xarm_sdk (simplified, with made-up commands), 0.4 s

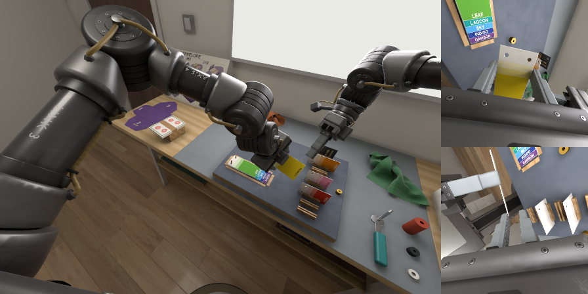R 524 -208 983, -47 46 -75, 56 -51 -66, 18. L 520 -118 952, 46 -44 -77, 57 -52 64, 57. Base. Camera 131 12 1351, 72 11 -69, 15 -99 0
right.set_servo_cartesian([524.3, -207.7, 983.0, -138.6, -0.9, 46.9])
right.set_gripper_position(138)
left.set_servo_cartesian([519.6, -118.3, 951.5, 140.1, 0.8, 47.1])
left.set_gripper_position(443)
base.move(0.0, 0.0, 0.0)

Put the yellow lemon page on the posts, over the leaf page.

right.set_servo_cartesian([574.8, -287.3, 954.6, -162.9, -1.9, 57.6])
left.set_servo_cartesian([555.8, -48.1, 917.6, 162.8, 1.8, 57.3])
left.set_gripper_position(412)
